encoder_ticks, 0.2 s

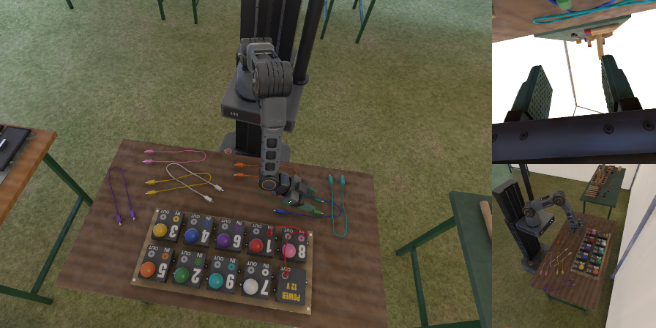R joints -22 58 105 99 56 19, 437 317 95, -4 87 -50, -100 -4 1, 56. Torso joints 563. Base. Camera 952 184 1058, -52 -11 -84, -27 96 3
1800,2711,3247,3177,2686,2265,56,563,0,0,2048

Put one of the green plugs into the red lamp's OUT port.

1788,2734,3225,3190,2683,2263,27,563,0,0,2048
